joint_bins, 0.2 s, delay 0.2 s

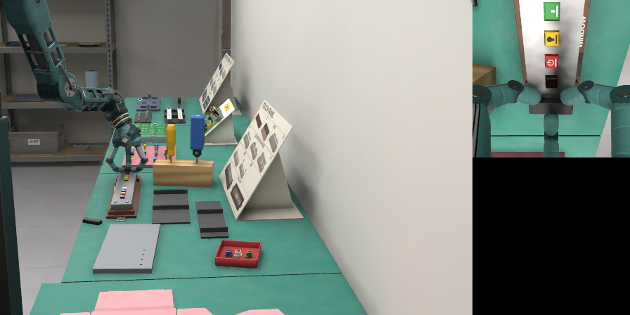R joints -86 18 62 -40 -84 -82, 174 383 39, 0 0 -100, -99 10 0, 27, tips 0 -23 135, 19 11 135, -18 10 135. Torso joints 827. Base. Camera 1130 -1434 638, -30 92 -26, 95 31 1

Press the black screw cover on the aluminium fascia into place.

128 127 135 128 124 125 17 128 128 128 128 128 128 128 128 128 128 128 128 128
